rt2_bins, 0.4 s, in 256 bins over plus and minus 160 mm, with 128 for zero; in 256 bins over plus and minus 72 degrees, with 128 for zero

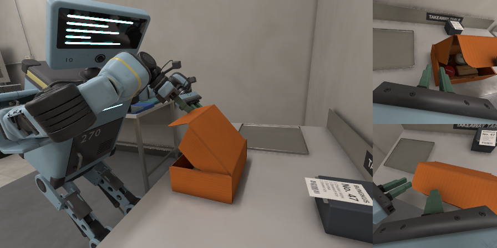R 508 55 222, 57 34 -75, 52 -86 1, 0. L 520 184 167, 79 -24 -56, -30 -95 -1, 19. Base. Camera 794 -556 376, -42 86 -30, 91 41 -8

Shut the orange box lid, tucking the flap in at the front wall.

0 128 128 128 128 128 128 254 147 140 137 128 133 100 224 128 128 128
